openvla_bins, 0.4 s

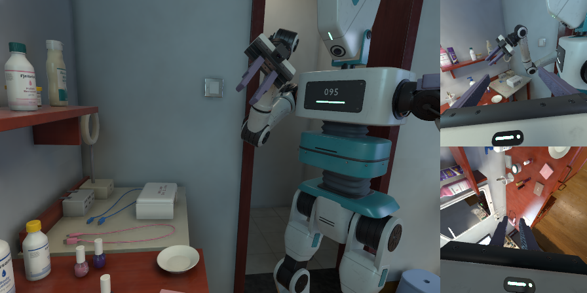R 62 -119 537, -45 67 -59, 72 67 21, 30. L 407 -125 487, -82 -8 57, 57 -16 80, 128. Base. Camera 436, 5 -98 -19

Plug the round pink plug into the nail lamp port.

128 128 129 128 129 128 59 128 128 128 128 128 128 255 167 126 110
